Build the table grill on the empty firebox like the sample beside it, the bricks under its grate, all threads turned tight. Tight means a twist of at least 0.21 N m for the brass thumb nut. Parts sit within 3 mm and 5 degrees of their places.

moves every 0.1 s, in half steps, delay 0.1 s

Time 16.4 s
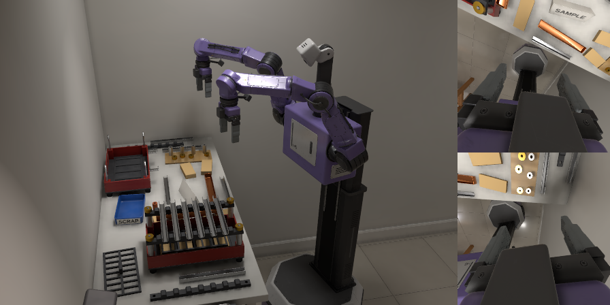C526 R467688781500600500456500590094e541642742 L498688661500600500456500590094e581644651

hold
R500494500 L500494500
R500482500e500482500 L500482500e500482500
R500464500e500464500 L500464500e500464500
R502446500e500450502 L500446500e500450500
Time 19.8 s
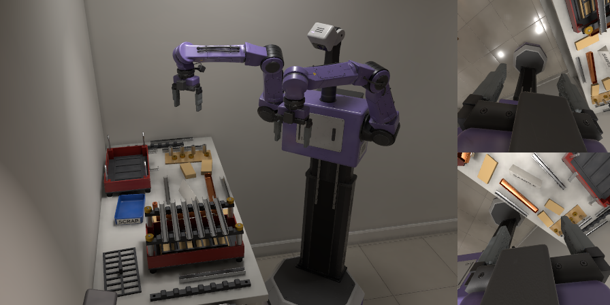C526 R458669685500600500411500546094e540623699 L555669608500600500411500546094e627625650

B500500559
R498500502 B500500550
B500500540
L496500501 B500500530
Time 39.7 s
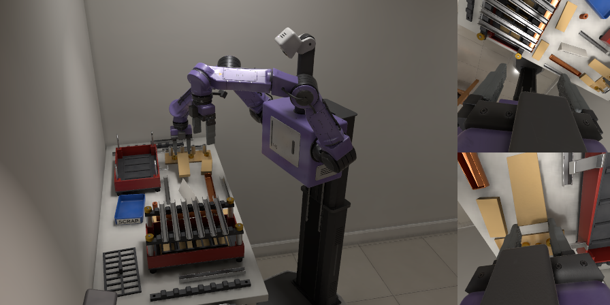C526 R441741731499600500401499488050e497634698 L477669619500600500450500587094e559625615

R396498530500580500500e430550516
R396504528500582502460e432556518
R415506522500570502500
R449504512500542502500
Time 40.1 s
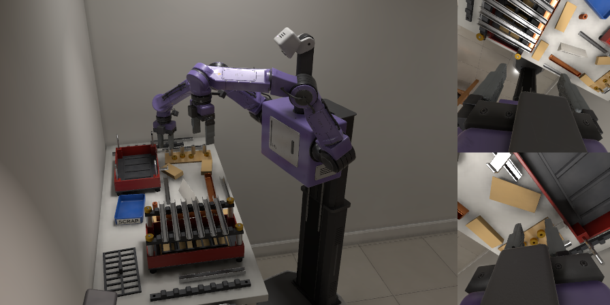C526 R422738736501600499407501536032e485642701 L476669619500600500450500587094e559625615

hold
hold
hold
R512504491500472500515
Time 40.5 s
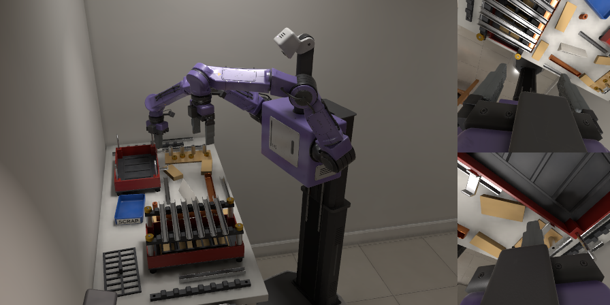C526 R415738738500600500415500553000e481646703 L476669619500600500450500587094e559625615

R523512484500442500534
R533518476500414500500e519482494
R541518472500400500523e523480493
R544520469500394500500e523478495
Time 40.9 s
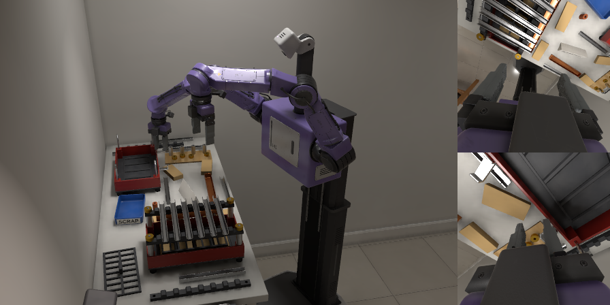C526 R418740736500600500403500526034e483643702 L476669619500600500450500587094e559625615

R542520470500394500513e525474500
R537518473500406500500e519478504
R530514479500424500500e515482505
R518508488500454500500
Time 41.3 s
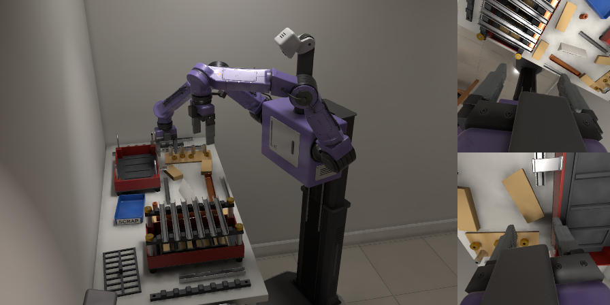C526 R426744730500600500407500462067e487639702 L476669619500600500450500587094e559625615

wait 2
R500500500500500500500
hold
R500504500
R500526502
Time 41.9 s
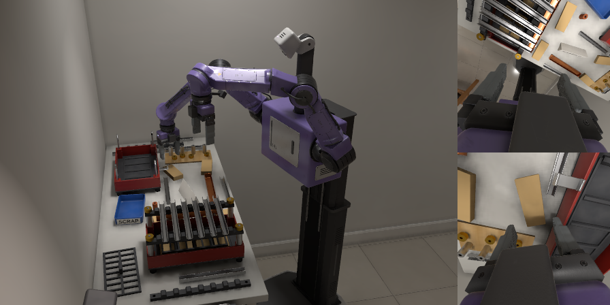C526 R428745729500600500417500444067e489638702 L476669619500600500450500587094e559625615

R500554502
R498578502
R498586500e460542505
R498572500e466538502
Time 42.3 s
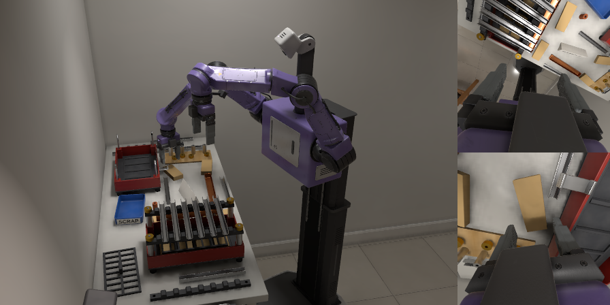C526 R428753729500600500417500444067e484641703 L476669619500600500450500587094e559625615

R500552500e478528501
R502526500e488514503
Re496506501
hold
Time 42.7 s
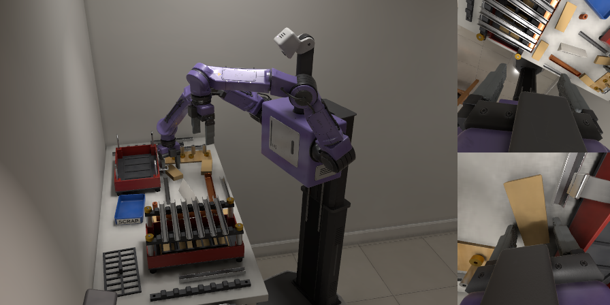C526 R428764729500600500417500444067e479647704 L476669619500600500450500587094e559625615

hold
hold
R500500500500500500460
R500498500500498500460
R500498500500498500460
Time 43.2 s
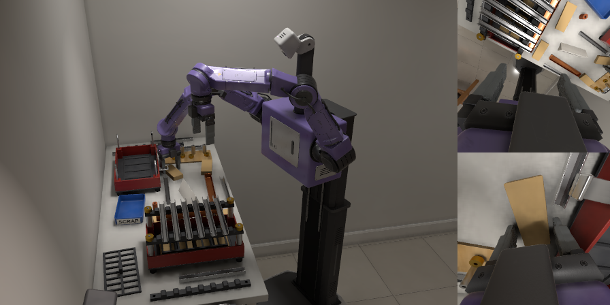C526 R428764729500600500417500444055e479647704 L476669619500600500450500587094e559625615

R500498500500500500490
R500498500500500500490
R500498500500500500490
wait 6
R502498500
hold
hold
R502468500
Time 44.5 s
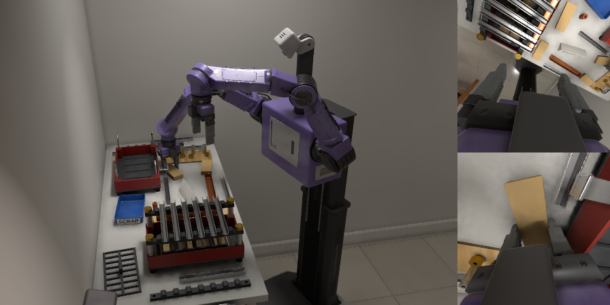C526 R428764729500600500417500444050e479647704 L476669619500600500450500587094e559625615

R502436500
R500394500e551448490
R498372500500506500500e559446489
R487364505500522500500e553454490
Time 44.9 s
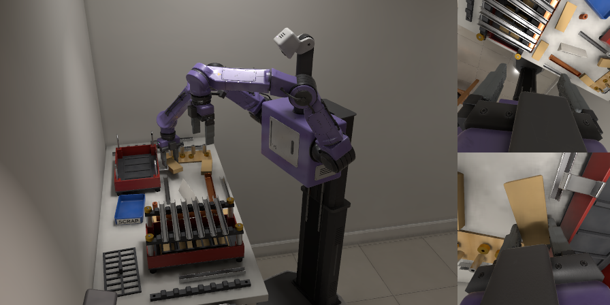C526 R428752729500600500417500444050e484642703 L476669619500600500450500587094e559625615

R474376512500542500500e534472496
R457412520500562500500e504496499
R448452524500576500500e479516505
R445488527500582498500e461532507
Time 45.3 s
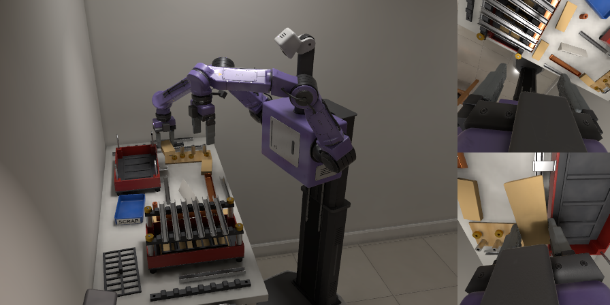C526 R423731731499600500405500469050e491636702 L476669619500600500450500587094e559625615

R443504527500584500500e453538511
R445512527500584500500e452542513
R445514527500584502500e455542517
R447518527500584500500e455546520
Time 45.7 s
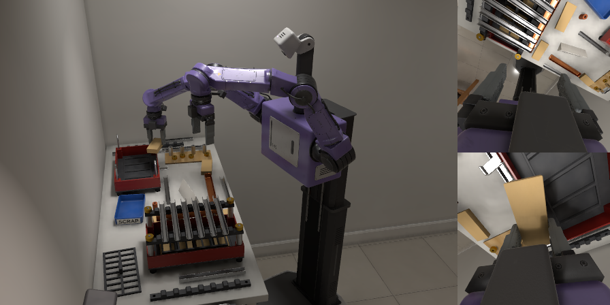C526 R412732736500600500402500522050e483642704 L476669619500600500450500587094e559625615

R447516527500584500500e456546524
R446518525498584500500e459548526
R444516525498584502500
R445516527500584502500
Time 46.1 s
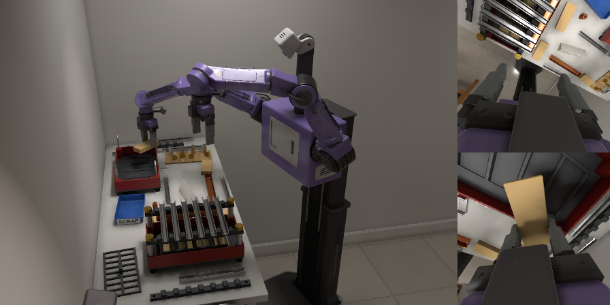C526 R402736741501600500427501568050e475651708 L476669619500600500450500587094e559625615

R447514527500582502500
R452514523500574502500
R461512519500560502500
R476506510500538502500
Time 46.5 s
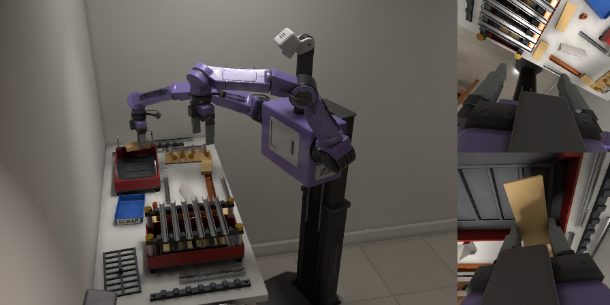C526 R393739746500600500468500595050e468660715 L476669619500600500450500587094e559625615

hold
hold
hold
hold
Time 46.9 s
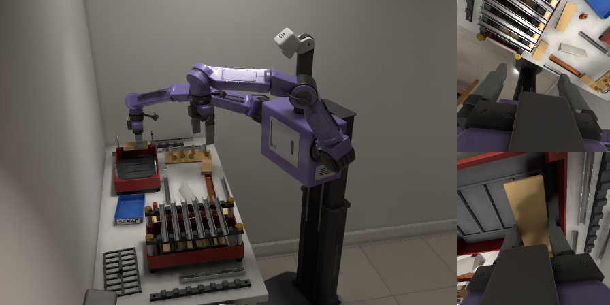C526 R391740747500600500480500598050e467663717 L476669619500600500450500587094e559625615

hold
hold
hold
R502528500498500500500
R502560500e487536497
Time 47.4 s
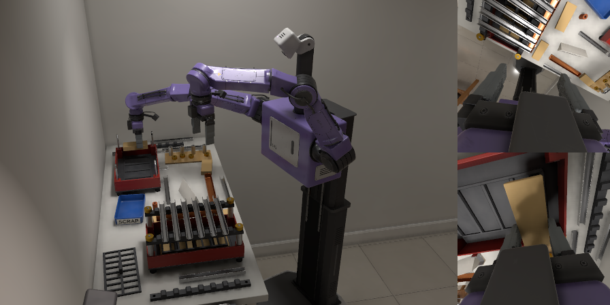C526 R391740747500600500480500598050e467663717 L476669619500600500450500587094e559625615

R502580500
R498572500
R500550500
R502530500
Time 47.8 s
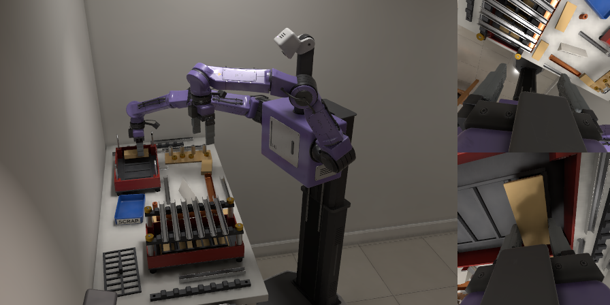C526 R391752747500600499480501598050e465670717 L476669619500600500450500587094e559626615

R502516500
R502514500
R500510500
hold
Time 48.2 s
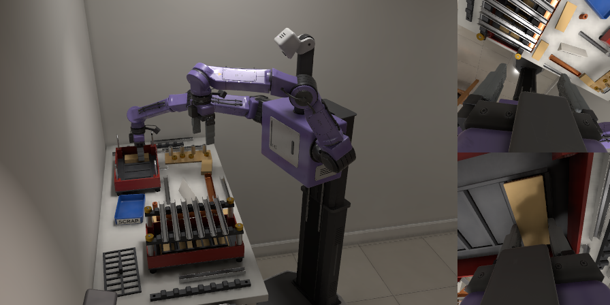C526 R391757747500600499480500598050e464673718 L476669619500600500450500587094e559626615

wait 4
R500500500
hold
hold
R500502500500500500510
R500502500500500500505
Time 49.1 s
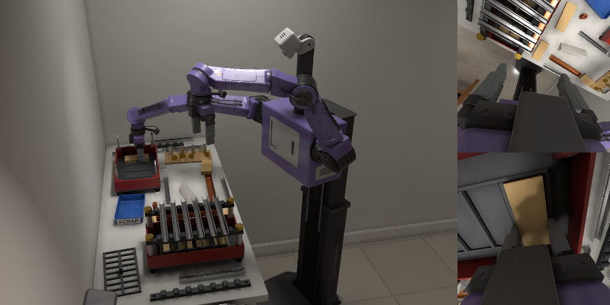C526 R391758747500600500480500598050e464673718 L476669619500600500450500587094e559626615

hold
hold
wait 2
R500472500
R502442500
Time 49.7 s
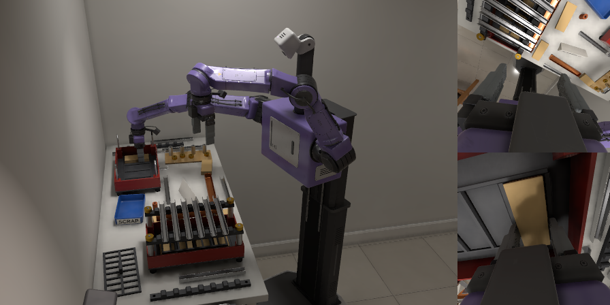C526 R391758747500600500480500598055e464673718 L476669619500600500450500587094e559626615

R508404498500496500500
R524388497498488502503e528424479
R558396493497470505500
R592426489498454509500
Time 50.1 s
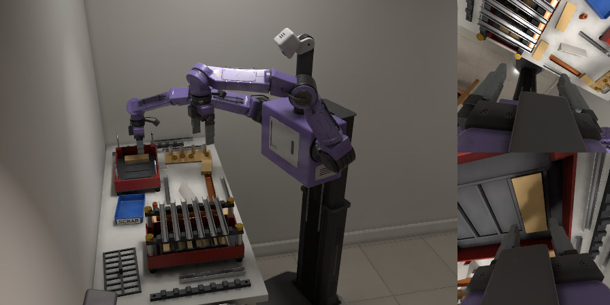C526 R392744746499600499477500597058e467664716 L476669619500600500450500587094e559625615

R620472487496440509500
R632508484494434510500e574418454
R636532483494432510500e565432471
R636538483492430508504e560440486
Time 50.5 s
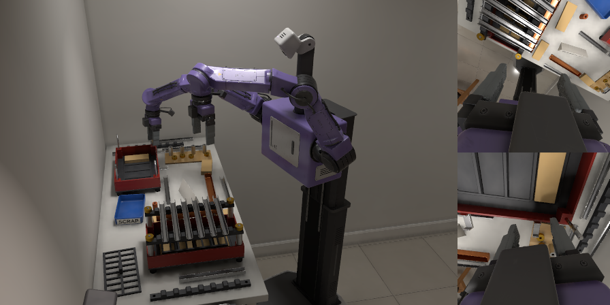C526 R411735744494600496447500585058e479646707 L476669619500600500450500587094e559625615

R638540483492430508500
R640540482489430507505
R639540480489432505500e542452531
R639538480488432503500e535460537
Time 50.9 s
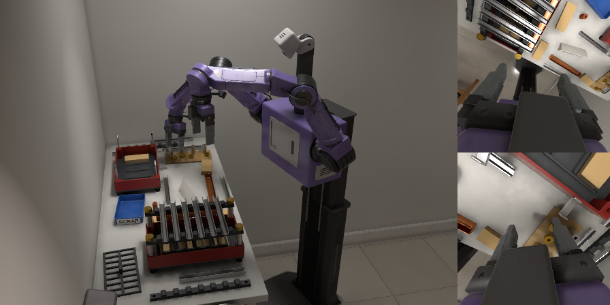C526 R435742741491599487416499554064e490635707 L476669619500600500450500587094e559625615

R635538481488432503500e527468539
R627536483488436503500
R606530486490448500500
R576520491494462499503
